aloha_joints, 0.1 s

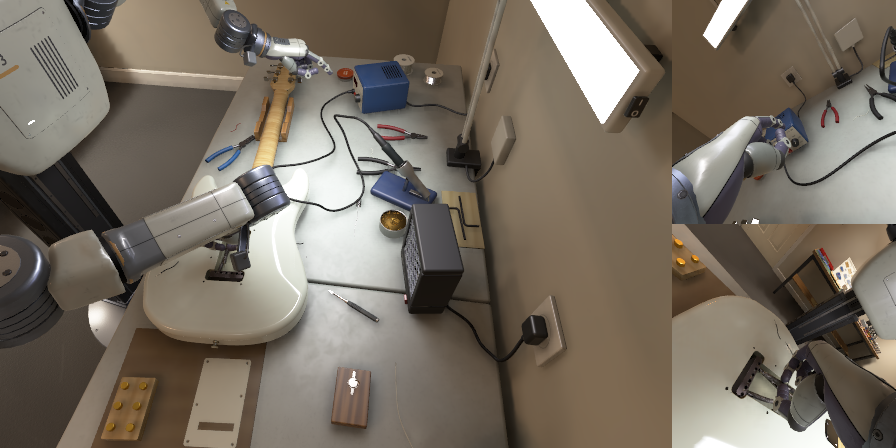R joints 81 22 -96 81 117 -98 -137, 454 -69 91, -5 19 -98, -98 -22 0, 0, tips 18 35 106, 19 53 107, 6 45 64, -10 41 57, -22 41 52. L joints 46 99 -77 135 5 -63 105, 430 465 138, 32 20 -93, -79 -48 -37, 0, tips 33 -78 94, 29 -110 121, 5 -40 64, -10 -37 59, -22 -37 54. Torso joints 639. Base. Camera 791 -405 716, -19 58 -79, 95 31 0
[0.804, 1.719, -1.345, 2.359, 0.086, -1.108, 1.836, 0.00, 0.033, -0.078, 0.094, 0.029, -0.110, 0.121, 0.005, -0.040, 0.064, -0.010, -0.037, 0.059, -0.022, -0.037, 0.054, 1.414, 0.376, -1.682, 1.409, 2.043, -1.714, -2.393, 0.00, 0.018, 0.035, 0.106, 0.019, 0.053, 0.107, 0.006, 0.045, 0.064, -0.010, 0.041, 0.057, -0.022, 0.041, 0.052, 0.639, 0.000, 0.000, 0.000]

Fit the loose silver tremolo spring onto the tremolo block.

[0.803, 1.720, -1.346, 2.358, 0.086, -1.106, 1.837, 0.00, 0.033, -0.078, 0.095, 0.029, -0.111, 0.121, 0.005, -0.040, 0.064, -0.010, -0.037, 0.059, -0.022, -0.037, 0.054, 1.381, 0.365, -1.689, 1.385, 2.015, -1.694, -2.413, 0.00, 0.018, 0.038, 0.105, 0.020, 0.050, 0.106, 0.006, 0.045, 0.064, -0.010, 0.041, 0.058, -0.021, 0.041, 0.052, 0.639, 0.000, 0.000, 0.000]
